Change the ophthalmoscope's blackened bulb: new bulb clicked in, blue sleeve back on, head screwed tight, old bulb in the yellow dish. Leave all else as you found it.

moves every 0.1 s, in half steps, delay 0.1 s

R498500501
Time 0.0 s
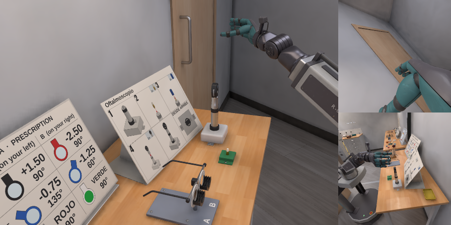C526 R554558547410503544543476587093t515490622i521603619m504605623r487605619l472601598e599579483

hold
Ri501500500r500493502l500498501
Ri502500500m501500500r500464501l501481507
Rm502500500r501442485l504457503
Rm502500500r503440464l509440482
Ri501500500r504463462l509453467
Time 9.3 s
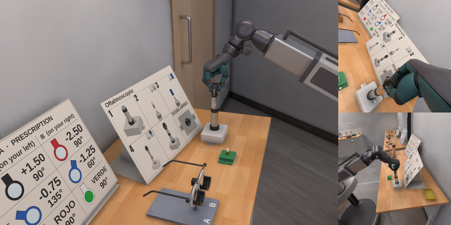C526 R537608520500600500401500489014t521533621i523565623m507559622r492528565l483531556e584569515

R500506497497460500500
R502506499498474501500
Ri498483495m498484492
hold
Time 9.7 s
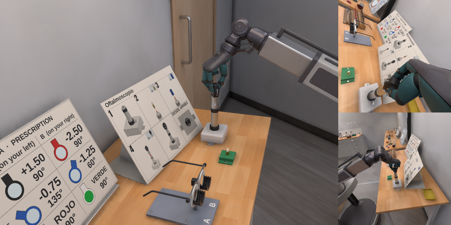C526 R537608519499600500407499464014t513533621i524562623m507563623r492529564l483531556e582569520

hold
R500506503499502498500t502516494i498492498m500491496r500500499
Rt501500500i499500500m501500500r500500501
Ri500501500m501500500r499500500
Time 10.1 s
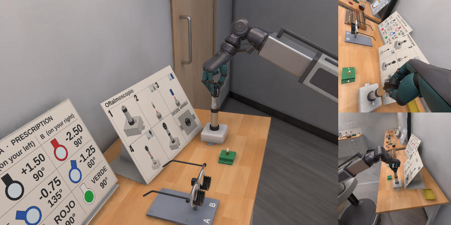C526 R537608519499600500406499465015t513533621i524562623m506563623r493529564l483531556e581569520

Rt500499500m501501500r500500499
Ri500501500r500500499
R501500502t500499500i500501500m500501500
Rt500495500i500505500m500504500r500500501l500500501
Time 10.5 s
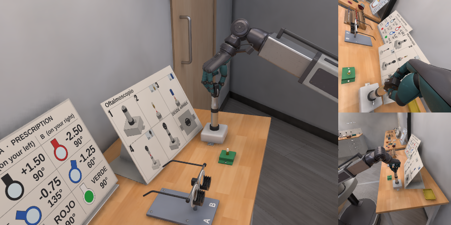C526 R537608519500600500406500465019t513531622i524565623m507565623r493529564l483531556e582569520

R502498503500498500500t501491500i500508500m499508500r499501505l500501505
R504496502t502491500i500510500m499509500l500499507
R504492499i500506500m500505500l500501507
R511492492i500502500r500501507l500500506
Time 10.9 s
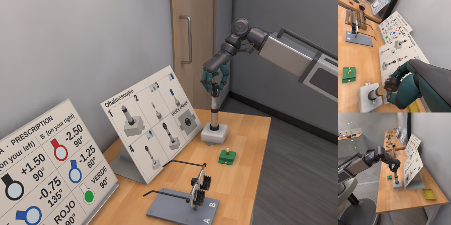C526 R538608519500600500407500464036t514522622i524574623m506574623r492530569l482530562e582569521

R520494486r500501507l500500505
R528496480500506500500l500500505
R534498479500514500500r499501503l500502505
R538500488499516498500
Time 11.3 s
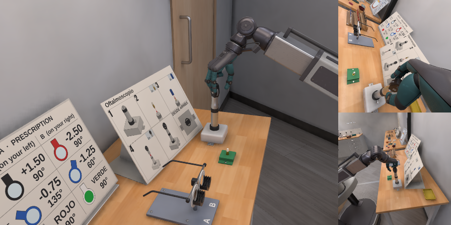C526 R543606515499600500406499467040t515521622i524574623m507577624r492531577l482531568e586568517

R539500504499516498500m500496499l500501502
R531500520500516500500
R520500532500516500500m499495498
R506500547499516498500m499495498
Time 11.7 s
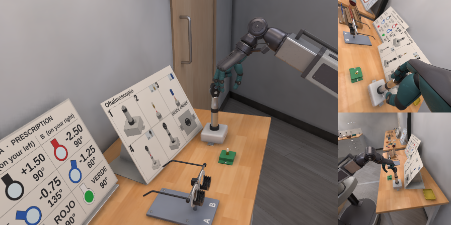C526 R550606516499600500402499479040t515521622i524574623m508576623r491531578l482532570e594568514

R494500558502516499500m498496499
R481504550500516500500m498502501
R474502536500516500500m499503501
R467500516500516500500m500503501
